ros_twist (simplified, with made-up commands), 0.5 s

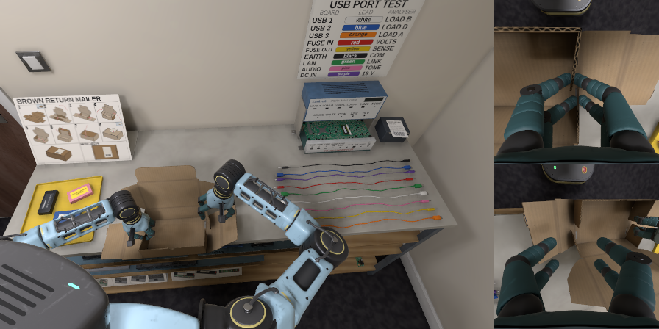R 446 -162 1036, 0 26 -97, 0 97 26, 55, tips 19 -35 131, 19 36 131, -19 36 131, -19 -36 131. L 447 105 899, 0 0 -100, 0 100 0, 0, tips 19 1 129, 19 -13 130, -19 -5 128, -19 9 130. Base. Camera 36 -216 1849, 59 -7 -80, -8 -100 3

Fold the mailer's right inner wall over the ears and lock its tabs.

right_twist: {linear: {x: 0.003, y: -0.188, z: -0.083}, angular: {x: 0.48, y: 0.01, z: 0.00}}
right_gripper: {position: 0.035}
right_thumb: {thumb_x: 0.000, thumb_y: 0.020, thumb_z: -0.001}
right_index: {index_x: 0.000, index_y: -0.023, index_z: 0.000}
right_middle: {middle_x: 0.000, middle_y: -0.021, middle_z: 0.002}
right_ring: {ring_x: 0.000, ring_y: 0.021, ring_z: 0.000}
left_twist: {linear: {x: 0.000, y: -0.001, z: 0.000}, angular: {x: 0.00, y: 0.00, z: 0.00}}
left_gripper: {position: 0.000}
left_thumb: {thumb_x: 0.000, thumb_y: 0.000, thumb_z: 0.000}
left_index: {index_x: 0.000, index_y: 0.000, index_z: 0.000}
left_middle: {middle_x: 0.000, middle_y: 0.000, middle_z: 0.000}
left_ring: {ring_x: 0.000, ring_y: 0.000, ring_z: 0.000}
cmd_vel: {linear: {x: 0.000, y: 0.000}, angular: {z: 0.000}}
